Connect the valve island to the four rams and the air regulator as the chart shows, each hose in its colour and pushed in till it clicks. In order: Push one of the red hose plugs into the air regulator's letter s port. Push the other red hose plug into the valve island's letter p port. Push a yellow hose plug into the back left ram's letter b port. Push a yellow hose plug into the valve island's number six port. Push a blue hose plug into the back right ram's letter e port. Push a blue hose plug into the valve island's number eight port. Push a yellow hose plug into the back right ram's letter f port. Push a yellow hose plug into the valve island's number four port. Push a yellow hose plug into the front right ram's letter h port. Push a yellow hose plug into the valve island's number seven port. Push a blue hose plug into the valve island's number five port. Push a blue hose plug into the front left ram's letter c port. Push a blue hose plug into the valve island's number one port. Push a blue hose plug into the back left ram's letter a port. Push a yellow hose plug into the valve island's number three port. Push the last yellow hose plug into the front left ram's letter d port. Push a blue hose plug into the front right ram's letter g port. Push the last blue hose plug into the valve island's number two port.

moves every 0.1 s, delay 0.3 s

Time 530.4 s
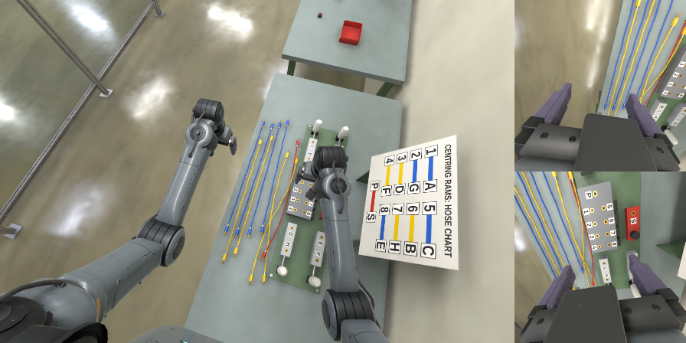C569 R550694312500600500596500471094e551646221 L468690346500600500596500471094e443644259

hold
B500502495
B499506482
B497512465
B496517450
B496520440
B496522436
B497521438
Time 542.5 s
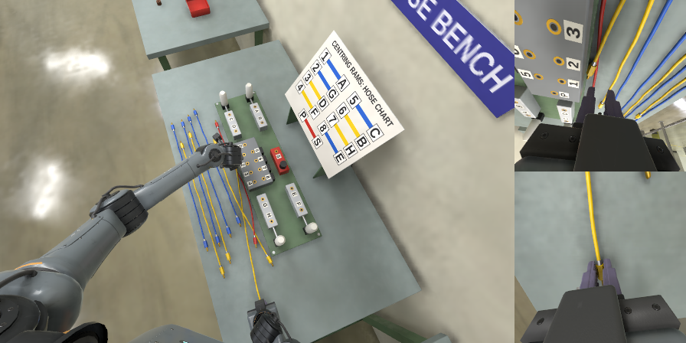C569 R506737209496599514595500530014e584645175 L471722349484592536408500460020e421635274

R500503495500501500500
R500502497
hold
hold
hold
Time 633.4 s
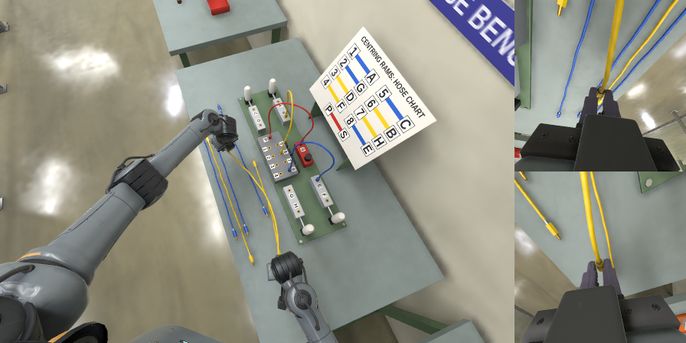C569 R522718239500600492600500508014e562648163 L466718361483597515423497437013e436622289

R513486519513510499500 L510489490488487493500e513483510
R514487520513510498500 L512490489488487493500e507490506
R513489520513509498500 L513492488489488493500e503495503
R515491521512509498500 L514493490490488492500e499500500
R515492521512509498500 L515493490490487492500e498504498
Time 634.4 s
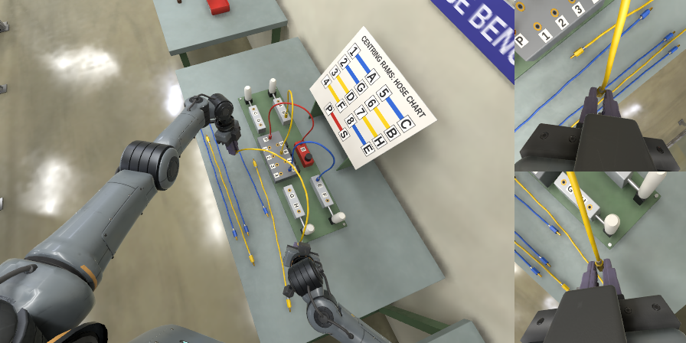C569 R538704260512592539596500471014e599638185 L479707350515595471456480412013e445613295

R518501521511510494500 L519499490496486488500e494508495
R518503522510510494500e487488553 L519501488497487488500e495515490
R518504524510510493500e484486551 L521503488498487488500e498521484
R518505525510510493500e480487546 L524504489500486487500e501527477
R516507525510510493500e479491535 L525505489502486487500e505531470
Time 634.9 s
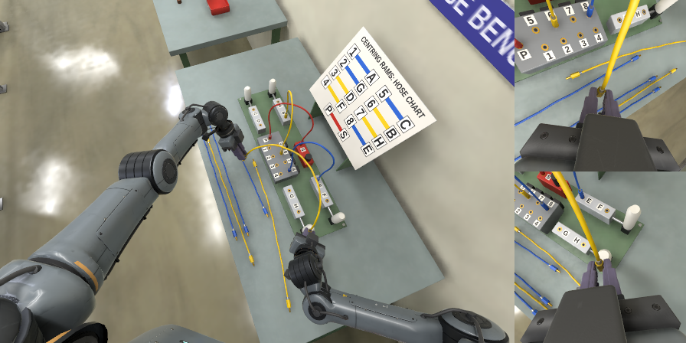C569 R548703272528580554589500454014e603630215 L489706344541585468476476406013e443617292

R516509526508510493500e482499519 L526507488504486489500
R517510528507511494500e485509502 L529508488505485491500
R520513529505512496500e489518486 L533510490507486494500
R523517530502512498500 L536512493510486497500
R525518527500509499500 L536513497510489500500
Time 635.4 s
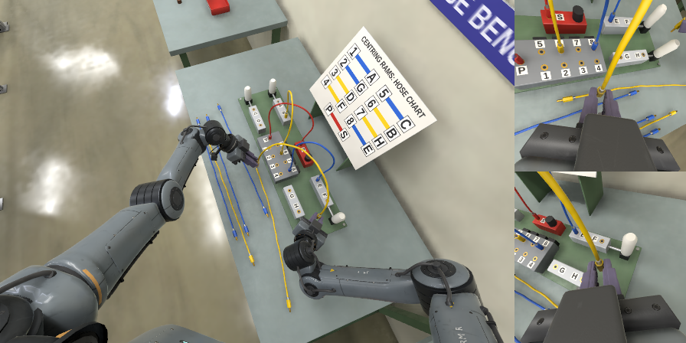C569 R557706287548564560578500438014e593625236 L502709338566573484497481402013e445633278

R525517522500504500500 L533513500508493501500
R520514518500501501500 L526511504505497501500
R515511513 L519509504
R508507507 L511506502
hold
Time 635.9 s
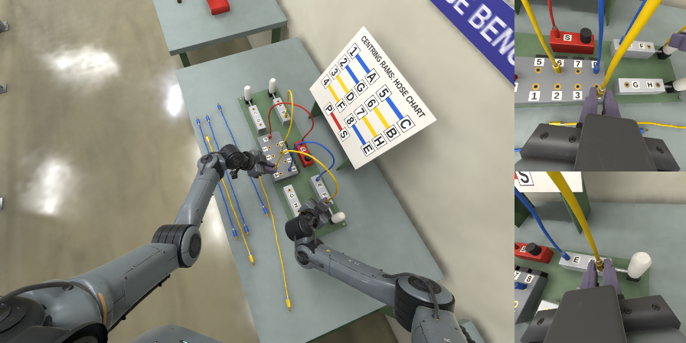C569 R570715302562558552565499424014e586635226 L520715335571570509517495402013e454643256

hold
hold
hold
hold
hold
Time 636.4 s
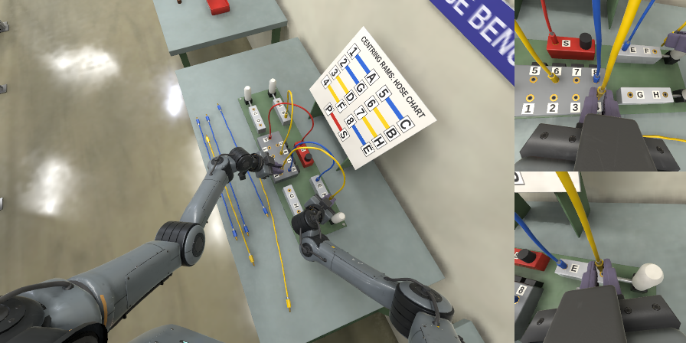C569 R574718305561559552565500424014e586637224 L526718336570571511518497402013e456642258

hold
hold
hold
hold
hold
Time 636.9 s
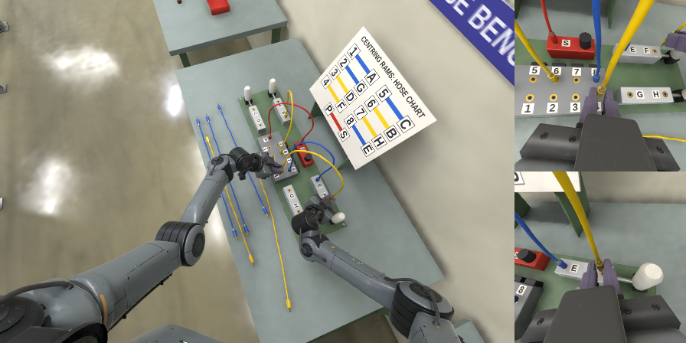C569 R574718305561559552565500424014e586637224 L526718335570571511518497402013e456642258

hold
hold
R500505502 L500506501501500498500
R500511502 L501511501501500497500
R498512501 L500511501
R499509500 L499509500
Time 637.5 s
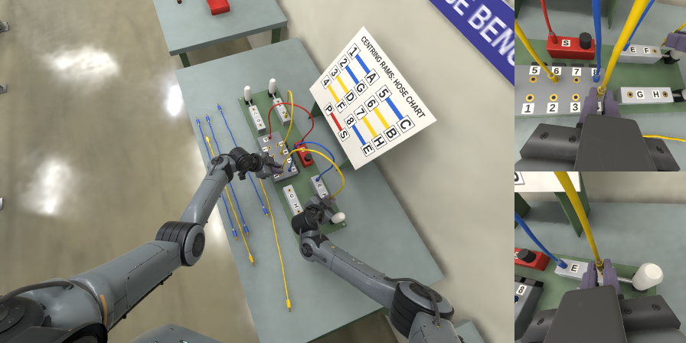C569 R574718305561559552565500424014e586637223 L526718335570571511518497402013e456642258

R501507500 L500507500
R500505500 L500505500
R499504500 L500505500
R499504500 L500505500
R500503500 L500503500
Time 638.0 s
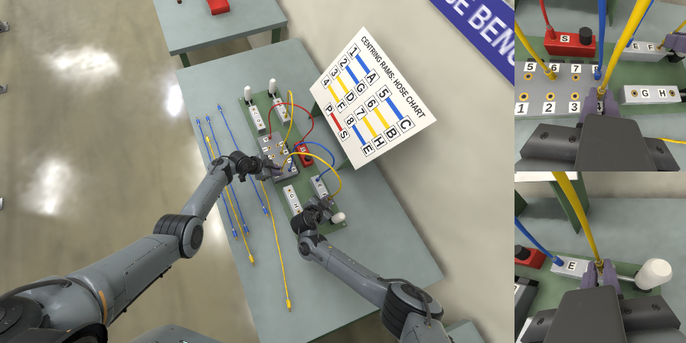C569 R574724306562559552565500424014e582639223 L526723336572568511518497402013e455640263

hold
hold
R499504500 L499504500
R499508500 L499508499
R499509499 L498509499
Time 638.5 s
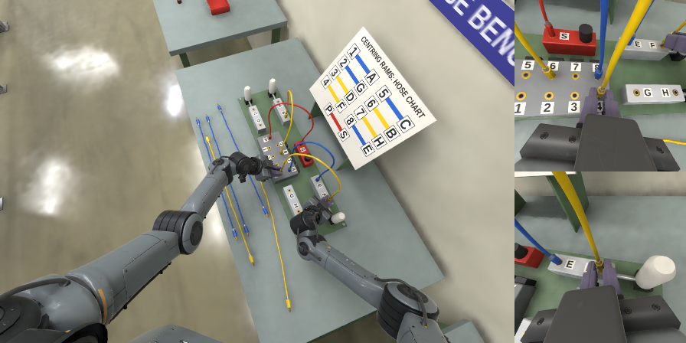C569 R574725306562559552565499424014e580640223 L526725336572568511518497402013e455639264

R498509499 L498509499
R498510499 L498510499
R498510499 L497510498
L497508498
hold
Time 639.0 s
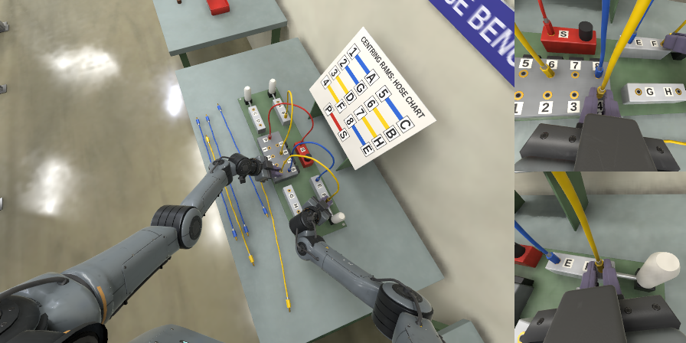C569 R574728306562558552565500424014e578641223 L526727336573568511518498402013e454637268

R499504499 L498503498
R499501500 L499501499
R500500500 L499499499
R500499500 L500498499
L500498499500500500500
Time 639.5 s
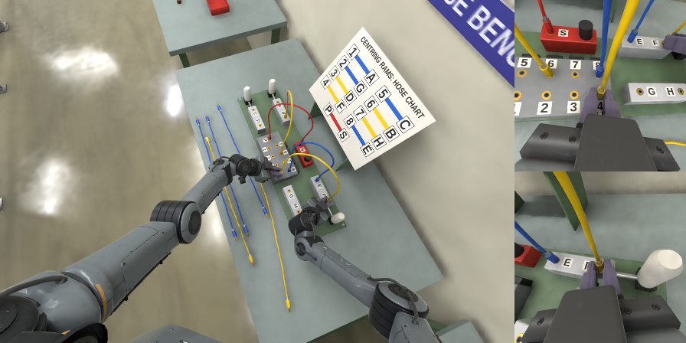C569 R574728306562558553565500424014e577641223 L526728336573567511518498402013e454637269

hold
hold
hold
R500499501500500500514 L500498500500500499514
R500499500500500500506 L500498500500500499506
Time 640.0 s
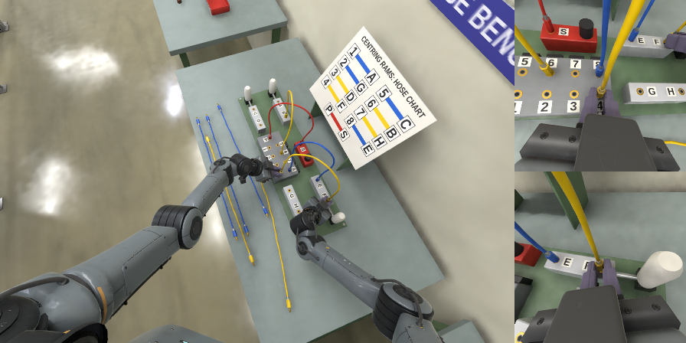C569 R574728306561559552565500424014e578641222 L526728336572569512518498402013e455638267

hold
hold
hold
R500500500
R496497498e503498503 L494497499
R489490493 L484490496
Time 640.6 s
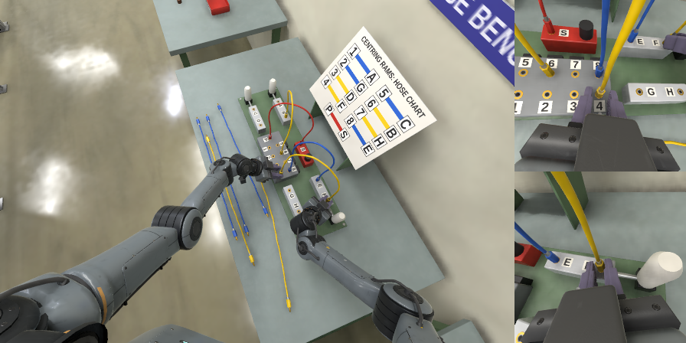C569 R574728306561559552565500424020e578641222 L526728336572568512518498402025e455638267

R484483489 L472483493
R480477487 L463478490
R479474488 L458475490e488514471
R479474490 L458473490e490510477
R480474491 L458473490e489507484
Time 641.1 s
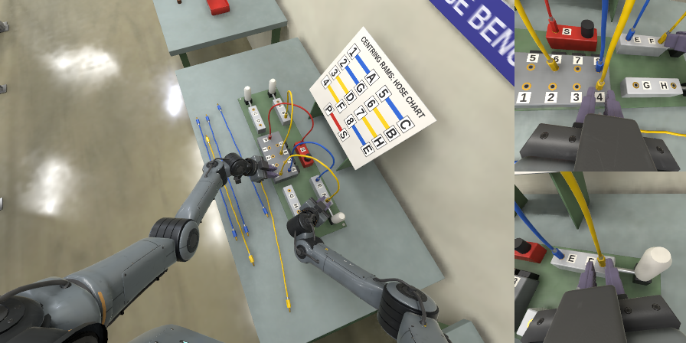C569 R570723303561559553565500424020e581639223 L519723334572568512519498402019e452643259

R480473491 L457474490e488505490
R481475492 L460476490e484504494
R484479493e498477531 L466478491e475504498
R489483495500501499500e500480523 L473483493e472503499
R492487497e500486515 L481487495e472501500
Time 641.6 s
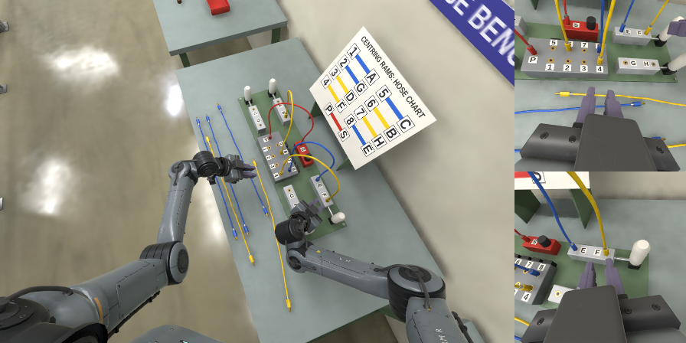C569 R558709297561560553566500424020e583632234 L496709329572568513519498402019e445649246

R495492498 L489492496e477499501
R498496499 L495497498e488499501
hold
R500500500
hold
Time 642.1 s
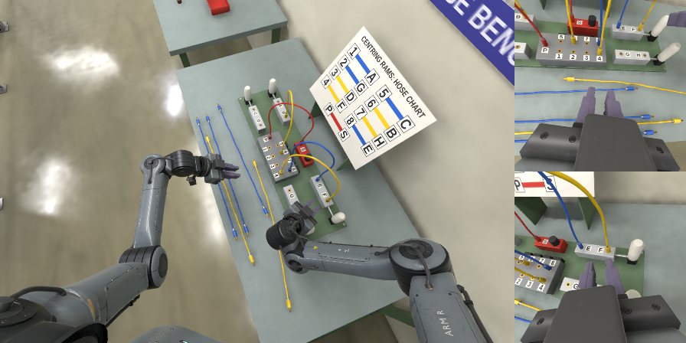C569 R552701294562559552565500424020e583623245 L483700325572568512519498402019e432650244

B503496500
B510486500
B520474500
L504499501 B526466500
B527465500
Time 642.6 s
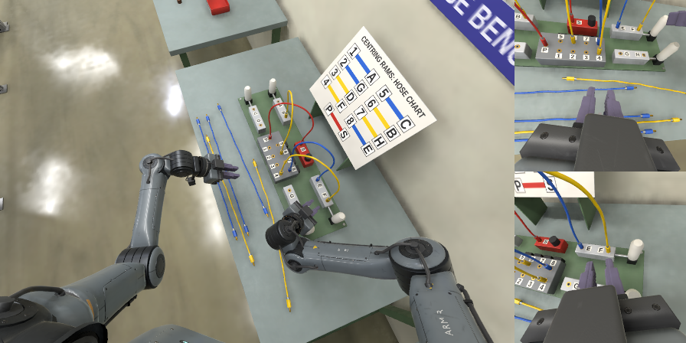C569 R552700294562559552565500424020e583622245 L482700325572568512518498402019e431650244

B522471500
B513483500
hold
hold
hold
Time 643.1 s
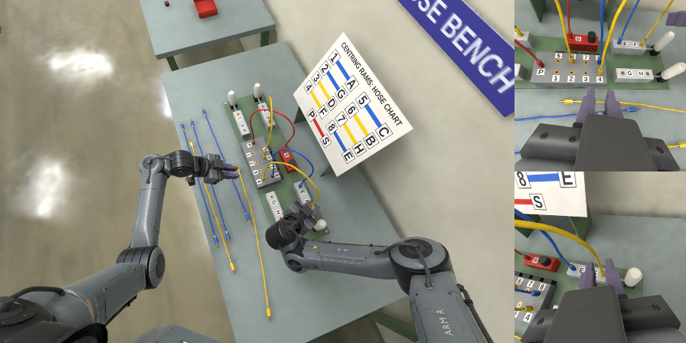C569 R553700295562559552565499424020e583623245 L483700325572568512518498402019e431650244

hold
hold
hold
hold
R494498493498498502500 L494498500500503503500e484497507
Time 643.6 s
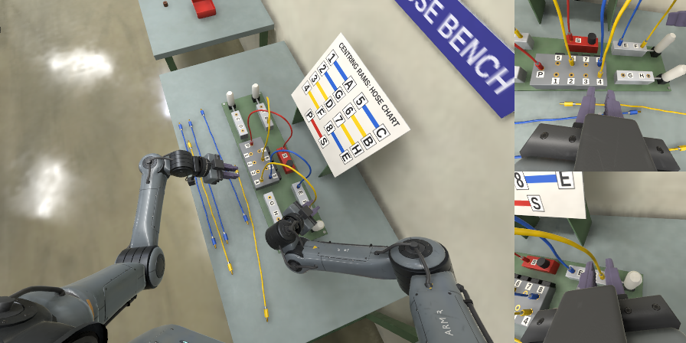C569 R552700294562559552565499424020e583622245 L482700325572568512518498402019e431650244

R488497485496495505500 L488497499499507506500e467493515
R485498482494493507500e518500490 L487497500499510509500e461488525
R486499480492492508500 L491498501499513512500e463482533
R487499478491491508500 L494498502500514513500e470478537
R485499477491490508500 L493499503500514512500e477477537
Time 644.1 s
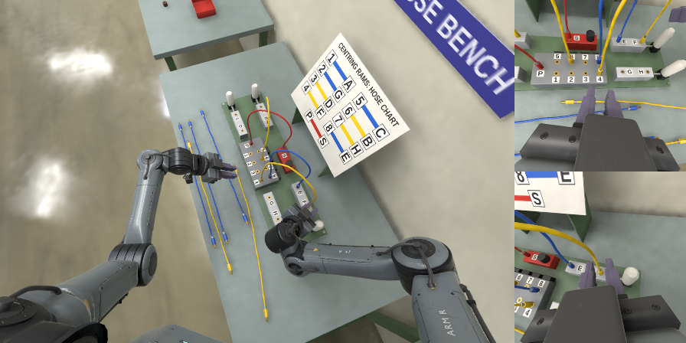C569 R550700291557563553568500426020e584622245 L480699325570571508514498401019e424649247

R485500474490490508500 L494500502501514512500e484477536
R485501472490491508500 L496501503501514513500e491476534
R485503470490491507500 L497502504502514513500e498477532
R484504469490490507500 L497503505503513512500e503479528
R483505468490490507500 L498504505504513512500e508483524
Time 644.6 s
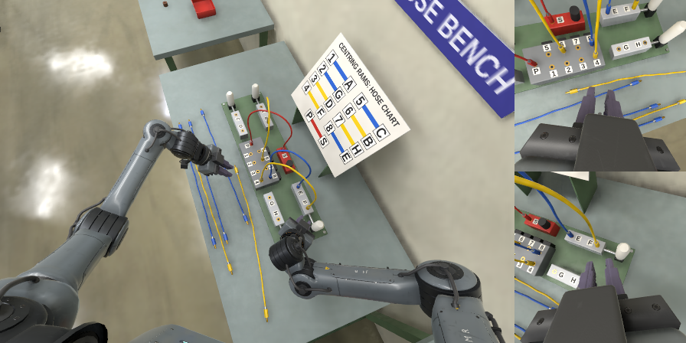C569 R541699279538579548579499439020e595626232 L476699326551586493488499401019e409637266

R484506467490491506500 L500506505504514512500e511484522
R484507467489491505500 L502507506505514512500e512484522
R484508467489491505500 L501507507506514512500e512484520
R484510466489491505500 L501509506506514511500e512484518
R484510466489491504500 L503510506507513511500e513485517
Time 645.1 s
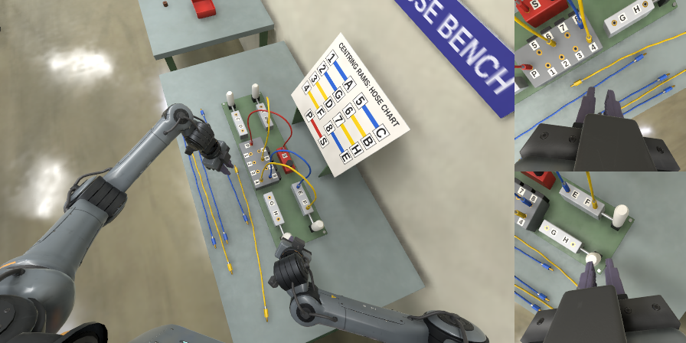C569 R533701261519591536589500455020e597637208 L475701328527596488463499407019e411627281

R484511467489490504500 L503511507508513510500e514486515
R485513468488490504500 L503512507508513510500e515491510
R485515466488491503500 L503514505508513510500
R486515468488491502500 L503515505509514509500
R487514471488491502500 L504514506510514509500
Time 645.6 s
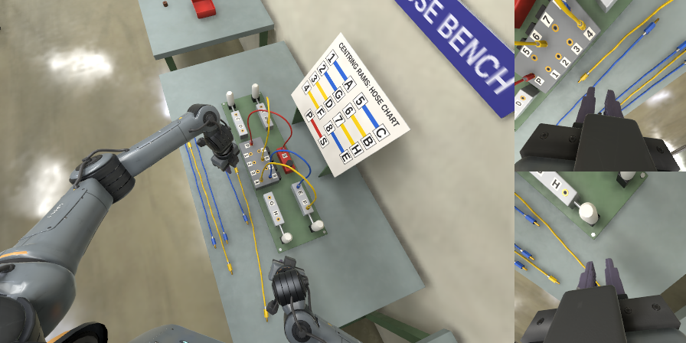C569 R524706243506598518596500471020e588644180 L476706332504600497441500420019e418618290

R487515472488491502500 L503515506510513509500
R488515473488491502500 L504516505510513508500
R489515475488491501500 L504516505511514507500
R490515478488491500500 L503515504511514506500
R491515480488491500500 L503515503512513506500
